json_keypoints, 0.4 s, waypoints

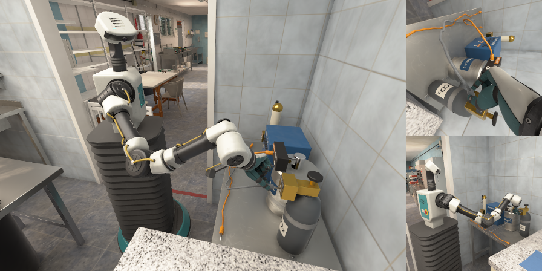R 577 -508 276, 62 -30 -73, 26 95 -18, 4, tips 16 33 124, 16 59 125, 6 45 63, -10 43 56, -22 42 51. Base. Camera 346 -941 711, 4 87 -49, 100 -6 -1
{"arm": {"points": [502.5, -471.6, 363.1, 573.6, -519.3, 278.2, 579.8, -496.4, 273.9], "thumb": [15.9, 32.8, 123.7], "index": [16.3, 58.5, 125.4], "middle": [6.3, 45.3, 62.8], "ring": [-10.0, 43.3, 55.7], "little": [-21.8, 41.6, 51.0]}, "base": [0.0, 0.0, 0.000]}

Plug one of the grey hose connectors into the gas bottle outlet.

{"arm": {"points": [509.8, -474.1, 364.9, 581.4, -519.8, 279.6, 586.5, -500.8, 276.0], "thumb": [19.8, 63.7, 109.8], "index": [21.7, 27.4, 109.2], "middle": [6.2, 44.8, 63.1], "ring": [-10.3, 42.7, 55.8], "little": [-21.1, 40.8, 51.8]}, "base": [0.1, 0.0, 0.000]}
